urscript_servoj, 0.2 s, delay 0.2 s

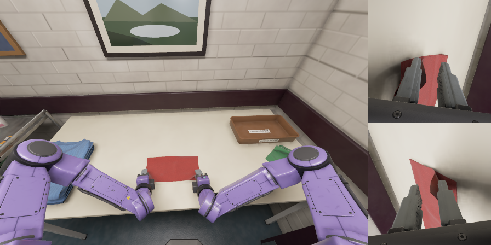R joints 84 30 50 126 -150 -97 61, 440 -71 39, 82 11 -56, -56 -4 -83, 26. L joints 94 35 37 129 -136 -108 77, 442 201 38, 80 23 -55, 56 4 83, 26. Torso joints 750. Base. Head 0 43. Camera 133 0 691, 73 0 -68, 0 -100 0
servoj([1.4615, 0.5196, 0.8697, 2.1946, -2.6110, -1.6893, 1.0705]) # right
rq_move(185) # right
servoj([1.6392, 0.6123, 0.6461, 2.2546, -2.3677, -1.8918, 1.3358]) # left
rq_move(184) # left
set_torso([0.750])
set_base([0.000, 0.000, 0.0000])
set_head([0.0011, 0.7522])

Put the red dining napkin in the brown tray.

servoj([1.4840, 0.5640, 0.9063, 2.2896, -2.5176, -1.7064, 1.0321]) # right
servoj([1.6939, 0.6541, 0.6523, 2.3535, -2.2984, -1.8855, 1.2992]) # left
set_base([0.000, 0.000, 0.0004])
set_head([-0.0019, 0.7533])
